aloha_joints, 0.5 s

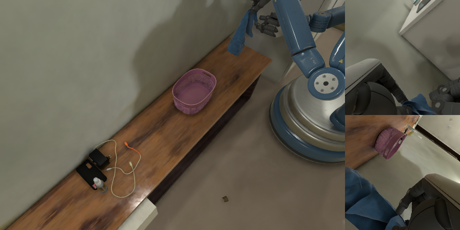R joints 23 5 -90 102 -52 -35 -13, 434 378 280, 93 37 -6, -37 93 -1, 11, tips 21 43 177, 30 89 178, 1 61 106, -15 57 94, -31 56 85. L joints -29 35 27 139 54 -64 -24, 477 410 332, 28 6 -96, -82 53 -21, 0, tips 21 -53 177, 24 -73 178, 9 -64 89, -14 -61 79, -31 -59 72. Torso joints 256. Camera -334 1273 1038, 49 -24 -84, -45 -89 -1
[-0.513, 0.603, 0.478, 2.432, 0.944, -1.120, -0.421, 0.00, 0.021, -0.053, 0.177, 0.024, -0.073, 0.178, 0.009, -0.064, 0.089, -0.014, -0.061, 0.079, -0.031, -0.059, 0.072, 0.410, 0.093, -1.568, 1.777, -0.916, -0.610, -0.229, 0.08, 0.021, 0.043, 0.177, 0.030, 0.089, 0.178, 0.001, 0.061, 0.106, -0.015, 0.057, 0.094, -0.031, 0.056, 0.085, 0.256]

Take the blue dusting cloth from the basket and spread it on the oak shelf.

[-0.514, 0.603, 0.478, 2.432, 0.945, -1.120, -0.421, 0.00, 0.023, -0.074, 0.169, 0.027, -0.053, 0.170, 0.009, -0.064, 0.089, -0.014, -0.060, 0.080, -0.030, -0.059, 0.073, 0.431, 0.080, -1.551, 1.745, -0.896, -0.585, -0.222, 0.08, 0.021, 0.042, 0.177, 0.026, 0.090, 0.178, 0.005, 0.062, 0.106, -0.014, 0.057, 0.094, -0.030, 0.056, 0.085, 0.256]
